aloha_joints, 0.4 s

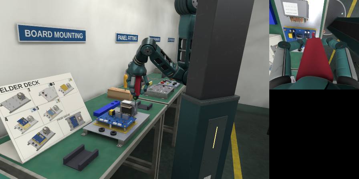R joints -86 -11 140 -43 -111 -129, 168 202 1002, 2 -3 -100, -98 -21 -1, 39, tips 0 -31 151, 25 15 151, -20 11 150. Torso joints 802. Base. Camera -623 646 1270, 84 -47 -27, -47 -88 6
[-1.496, -0.195, 2.447, -0.743, -1.929, -2.259, 0.26, 0.000, -0.031, 0.151, 0.025, 0.015, 0.151, -0.020, 0.011, 0.150, 0.802, 0.000, 0.000, 0.000]

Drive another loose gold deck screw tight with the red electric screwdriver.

[-1.498, -0.221, 2.408, -0.729, -1.881, -2.213, 0.16, 0.000, 0.000, 0.135, -0.012, -0.008, 0.126, 0.014, -0.008, 0.125, 0.802, 0.000, 0.000, 0.000]
